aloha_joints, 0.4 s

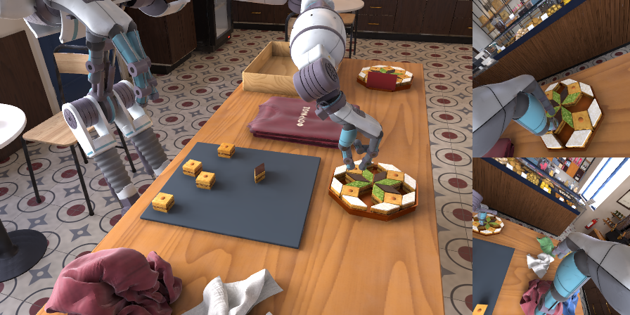R joints 25 109 11 127 -93 60 -134, 573 -391 406, 0 0 -100, 100 0 0, 119, tips 21 -14 152, 30 130 154, 6 130 155. L joints 109 26 -104 88 49 -82 106, 838 81 77, 1 0 -100, -82 -58 -1, 0, tips 22 -42 154, 24 -71 155, 8 -54 93. Torso joints 478. Base. Camera 1122 -764 652, -53 65 -54, 79 61 -5
[1.899, 0.457, -1.810, 1.534, 0.857, -1.434, 1.849, 0.00, 0.022, -0.042, 0.154, 0.024, -0.071, 0.155, 0.008, -0.054, 0.093, 0.437, 1.906, 0.192, 2.221, -1.616, 1.052, -2.343, 1.00, 0.021, -0.014, 0.152, 0.030, 0.130, 0.154, 0.006, 0.130, 0.155, 0.478, 0.000, 0.000, 0.000]

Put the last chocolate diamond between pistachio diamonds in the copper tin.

[1.912, 0.527, -1.834, 1.610, 0.820, -1.237, 1.624, 0.00, 0.022, -0.050, 0.154, 0.025, -0.065, 0.155, 0.009, -0.054, 0.092, 0.432, 1.908, 0.193, 2.222, -1.618, 1.050, -2.341, 1.00, 0.021, -0.014, 0.152, 0.030, 0.130, 0.154, 0.006, 0.130, 0.155, 0.479, 0.000, 0.000, 0.000]
